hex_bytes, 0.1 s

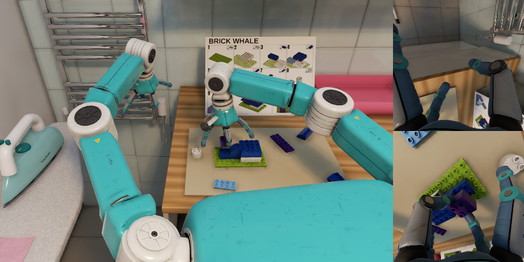R 88 585 780, 15 99 2, -9 0 100, 27, tips 0 -19 123, 75 0 122, 0 21 123, -75 0 122. L -173 528 928, -5 93 36, -65 -30 69, 46, tips 0 30 123, 96 0 108, 0 -30 123, -96 0 109. Base. Camera 667, -1 58 82, 100 1 0

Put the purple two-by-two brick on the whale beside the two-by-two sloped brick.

81880282F8167D8830E80800800800800800800800800800800800800800800800800800800A29800800800800800800800800800800800800800800800
